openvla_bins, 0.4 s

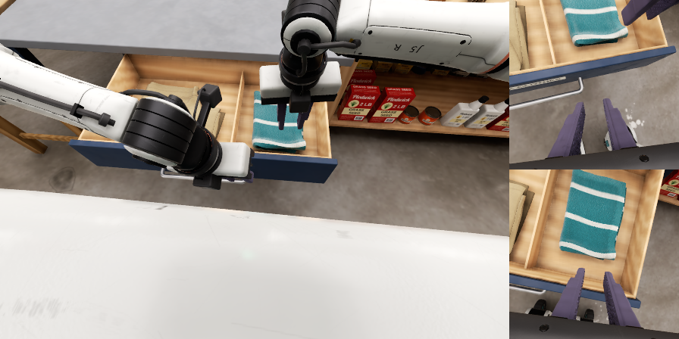R 84 -109 509, 7 26 96, 100 -3 -6, 32. L -32 15 481, 27 21 94, 96 5 -29, 32. Base. Head 6 63. Camera 1296, 0 -46 -89

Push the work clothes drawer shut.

128 128 128 128 128 128 64 104 125 156 168 95 131 0 128 128 128 128 128
